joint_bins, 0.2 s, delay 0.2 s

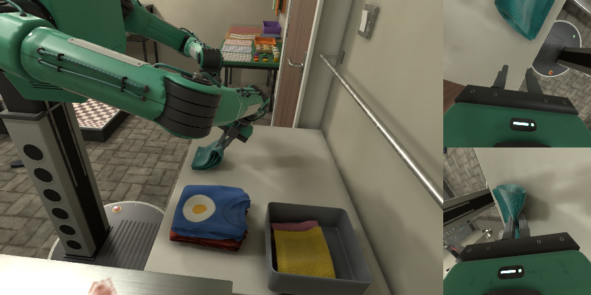R joints 77 11 -104 80 108 -81 -21, 486 28 72, -48 3 -88, 87 -5 -48, 10. L joints 45 53 -64 128 67 -85 -7, 419 182 112, 0 -21 -98, -96 -26 5, 40. Torso joints 685. Base. Camera 561 -734 571, -8 83 -55, 99 11 3

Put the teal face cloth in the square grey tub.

134 133 132 135 129 127 140 12 128 128 128 128 128 128 128 92 128 128 128 128
